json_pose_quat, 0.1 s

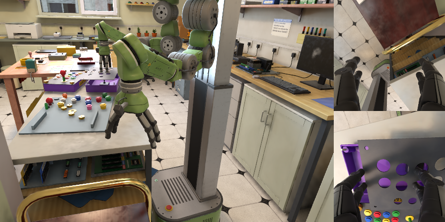R 390 -495 119, 0 0 -100, 27 96 0, 109, tips 18 -63 148, 18 62 148, -18 62 148, -18 -63 148. L 417 462 138, 0 0 -100, 79 -62 0, 126, tips 18 74 147, 18 -74 147, -18 -74 147, -18 74 147. Base. Camera 536 1050 494, -33 -85 -41, -94 34 3
{"right": {"position": [0.390, -0.495, 0.119], "rotation": [0.001, 0.138, 0.990, 0.000], "gripper": 0.109, "thumb": [0.018, -0.063, 0.148], "index": [0.018, 0.062, 0.148], "middle": [-0.018, 0.062, 0.148], "ring": [-0.018, -0.063, 0.148]}, "left": {"position": [0.417, 0.462, 0.138], "rotation": [0.002, 0.899, 0.438, 0.000], "gripper": 0.126, "thumb": [0.018, 0.074, 0.147], "index": [0.018, -0.074, 0.147], "middle": [-0.018, -0.074, 0.147], "ring": [-0.018, 0.074, 0.147]}, "base": [0.000, 0.000, 0.000]}

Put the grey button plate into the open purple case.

{"right": {"position": [0.382, -0.524, 0.117], "rotation": [0.002, 0.138, 0.990, 0.004], "gripper": 0.094, "thumb": [0.018, -0.037, 0.149], "index": [0.018, 0.023, 0.148], "middle": [-0.018, 0.023, 0.148], "ring": [-0.018, -0.023, 0.149]}}
